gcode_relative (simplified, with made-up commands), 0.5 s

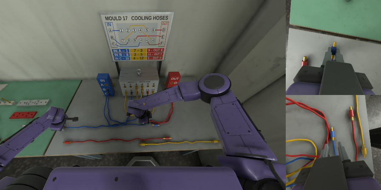R 378 -43 926, 1 -39 -92, -100 -3 0, 31. L 356 554 881, -1 39 -92, 100 3 0, 15. Base. Head 0 52. Camera 126 0 1538, 62 0 -79, 0 -100 0

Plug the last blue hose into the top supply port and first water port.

T2 G91 G1 X-26.5 Y29.8 Z4.6 A-0.1 B-0.1 C-0.1 S0.0
